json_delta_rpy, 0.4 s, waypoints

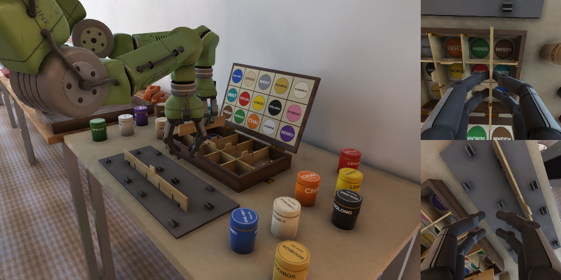R 381 -84 869, 0 1 -100, -86 51 0, 18, tips 18 -17 146, 18 17 146, -18 17 146, -18 -17 146. L 551 56 867, -4 -1 -100, 2 100 -1, 0, tips 19 7 146, 18 -7 147, -18 -7 146, -18 7 146. Base. Camera -14 -642 1189, 60 70 -39, 76 -65 1

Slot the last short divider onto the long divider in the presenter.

{"right": {"position": {"x": -75.3, "y": 28.0, "z": -0.8}, "rotation": {"roll": -0.2, "pitch": 0.4, "yaw": 27.6}, "index": {"index_x": 0.0, "index_y": -0.1, "index_z": 0.0}, "middle": {"middle_x": 0.0, "middle_y": 0.7, "middle_z": 0.0}, "ring": {"ring_x": 0.0, "ring_y": -0.1, "ring_z": 0.0}}, "left": {"position": {"x": 0.6, "y": 0.1, "z": -0.4}, "rotation": {"roll": 0.0, "pitch": -0.1, "yaw": -0.1}, "thumb": {"thumb_x": 0.0, "thumb_y": -17.9, "thumb_z": -9.8}, "index": {"index_x": 0.0, "index_y": 26.5, "index_z": -15.5}, "middle": {"middle_x": 0.0, "middle_y": 22.0, "middle_z": -12.0}, "ring": {"ring_x": 0.0, "ring_y": -20.5, "ring_z": -11.0}}, "base": {"forward": -0.1, "left": 0.0, "turn_left": 0.0}}
